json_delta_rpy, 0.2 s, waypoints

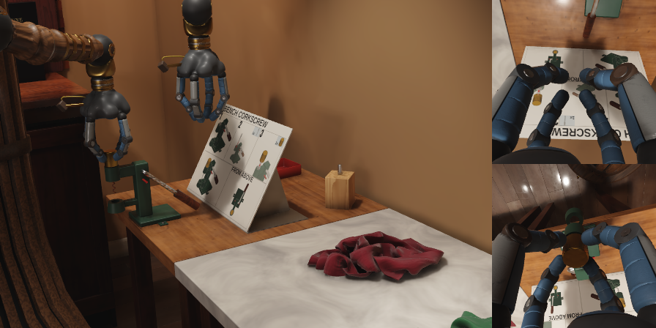R 368 115 209, 0 0 -100, -5 100 0, 37, tips 0 -28 176, 30 -2 177, 0 29 176, -26 -2 175. L 561 292 298, 0 0 -100, -95 -32 0, 29, tips 0 25 179, 24 0 179, 0 -24 179, -24 0 179. Base. Camera 1671 -1134 699, -54 79 -29, 83 55 -5

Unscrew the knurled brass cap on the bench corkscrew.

{"right": {"position": {"x": 0.3, "y": 0.3, "z": 0.1}, "rotation": {"roll": 0.1, "pitch": -0.4, "yaw": -27.0}, "thumb": {"thumb_x": 0.0, "thumb_y": -0.8, "thumb_z": -0.6}, "index": {"index_x": 0.0, "index_y": 0.0, "index_z": 0.3}, "middle": {"middle_x": -0.3, "middle_y": 0.2, "middle_z": -0.3}, "ring": {"ring_x": 1.7, "ring_y": -0.5, "ring_z": -0.7}}, "left": {"position": {"x": -0.4, "y": 0.2, "z": 0.1}, "thumb": {"thumb_x": 0.0, "thumb_y": 0.1, "thumb_z": 0.0}, "index": {"index_x": 0.3, "index_y": -0.1, "index_z": 0.2}, "middle": {"middle_x": 0.0, "middle_y": 0.3, "middle_z": 0.5}, "ring": {"ring_x": -0.3, "ring_y": -0.1, "ring_z": 0.2}}, "base": {"forward": -0.1, "left": 0.2, "turn_left": 0.0}}
